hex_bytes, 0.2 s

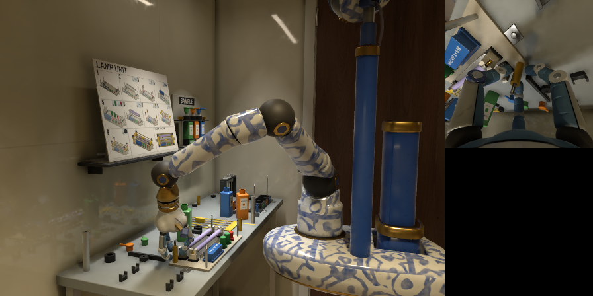R -141 388 997, 5 96 29, -100 6 -3, 27, tips 0 -23 146, 19 10 146, -18 10 146. Base. Camera 430, 0 8 100, 100 0 0

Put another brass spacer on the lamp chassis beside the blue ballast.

7F87FF7DF800800800CD6800800800800800800800800800800800800
